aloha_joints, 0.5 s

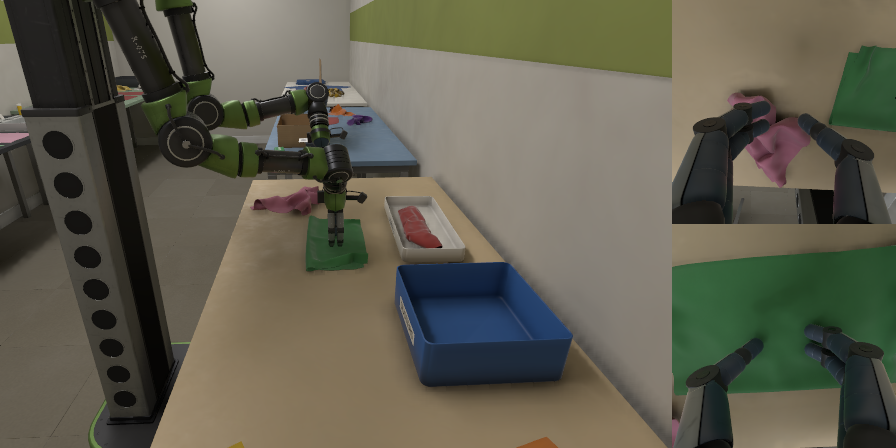R joints -18 9 72 40 -71 98, 493 -14 19, 1 0 -100, 0 -100 0, 45, tips 0 -32 145, 12 30 147, -12 30 147. L joints 15 0 100 41 -104 81, 473 252 121, 9 0 -100, 0 -100 0, 30, tips 0 24 146, 12 -23 147, -12 -23 147. Torso joints 733. Base. Camera 442 -1074 524, 5 91 -40, 100 -5 0
[0.269, 0.006, 1.744, 0.718, -1.809, 1.420, 0.24, 0.000, 0.024, 0.146, 0.012, -0.023, 0.147, -0.012, -0.023, 0.147, -0.319, 0.165, 1.255, 0.700, -1.244, 1.715, 0.36, 0.000, -0.032, 0.145, 0.012, 0.030, 0.147, -0.012, 0.030, 0.147, 0.733, 0.000, 0.000, 0.000]

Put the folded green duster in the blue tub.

[0.269, 0.008, 1.741, 0.718, -1.808, 1.420, 0.24, 0.000, 0.024, 0.145, 0.012, -0.023, 0.147, -0.012, -0.023, 0.147, -0.318, 0.171, 1.232, 0.703, -1.232, 1.703, 0.36, 0.000, -0.032, 0.145, 0.012, 0.030, 0.146, -0.012, 0.030, 0.146, 0.733, 0.000, 0.000, 0.000]
